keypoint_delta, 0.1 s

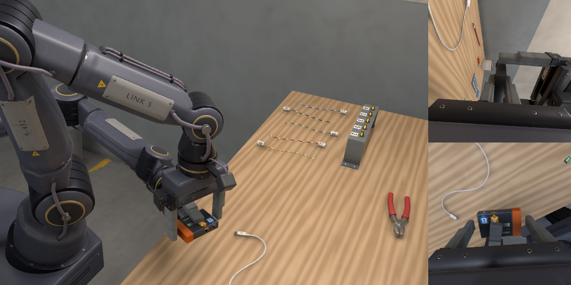R -7 556 674, 0 100 0, -78 0 -63, 95. L -4 562 682, 47 0 -88, -1 -100 -1, 17. Camera 689, 3 49 87, 100 -5 0

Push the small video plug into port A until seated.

R500497500503501503496501497 L500500500500515500500483500
